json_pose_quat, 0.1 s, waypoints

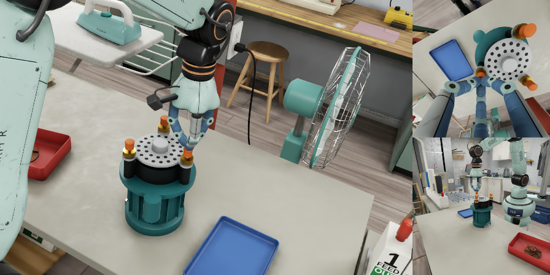R 375 -231 251, 1 -1 -100, 98 19 1, 1, tips 0 -9 147, 7 4 147, -7 4 146. Base. Camera -286 -227 733, 82 -4 -58, 4 -99 13
{"arm": {"position": [0.375, -0.231, 0.251], "rotation": [0.005, 0.636, 0.771, 0.000], "gripper": 0.001, "thumb": [0.000, -0.009, 0.147], "index": [0.007, 0.004, 0.147], "middle": [-0.007, 0.004, 0.146]}, "base": [0.000, 0.000, 0.000]}

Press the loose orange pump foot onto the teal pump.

{"arm": {"position": [0.364, -0.211, 0.281], "rotation": [0.005, 0.606, 0.796, 0.001], "gripper": 0.069, "thumb": [0.000, -0.043, 0.146], "index": [0.038, 0.022, 0.147], "middle": [-0.037, 0.022, 0.146]}, "base": [0.001, 0.000, 0.000]}
